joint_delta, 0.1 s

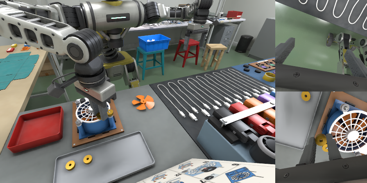R joints 106 43 -112 92 -78 80 -71, 482 -224 921, -2 0 -100, -90 -44 2, 24. L joints 124 100 -107 132 -83 106 -146, 266 381 972, 0 0 -100, 0 -100 0, 110. Torso joints 368. Base. Camera 789 -259 1223, -70 38 -60, 47 88 0

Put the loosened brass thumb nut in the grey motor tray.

R458460491383501472709477 B500500500
